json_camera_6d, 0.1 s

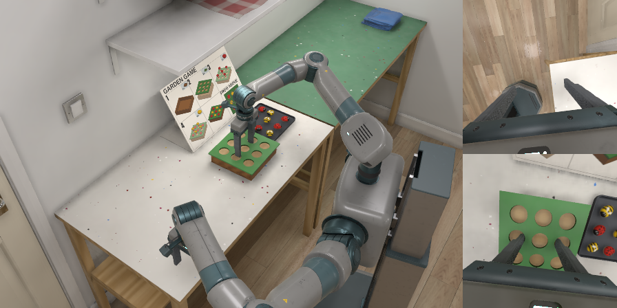R 53 -28 1951, 2 71 70, 57 -59 58, 83. L -106 348 1402, 2 72 69, -80 -41 44, 128. Base. Camera 1390, -2 -72 -69
{"right": {"position": [0.053, -0.028, 1.951], "rotation": [-0.822, -0.393, 0.413, 0.570, -0.585, 0.577], "gripper": 0.083}, "left": {"position": [-0.106, 0.348, 1.402], "rotation": [-0.598, 0.562, -0.572, -0.801, -0.405, 0.440], "gripper": 0.128}, "base": [0.000, 0.000, 0.000]}

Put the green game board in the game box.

{"right": {"position": [0.054, -0.025, 1.955], "rotation": [-0.822, -0.385, 0.420, 0.570, -0.577, 0.585], "gripper": 0.070}, "left": {"position": [-0.106, 0.348, 1.402], "rotation": [-0.598, 0.561, -0.572, -0.801, -0.405, 0.440], "gripper": 0.128}, "base": [0.000, 0.000, 0.000]}
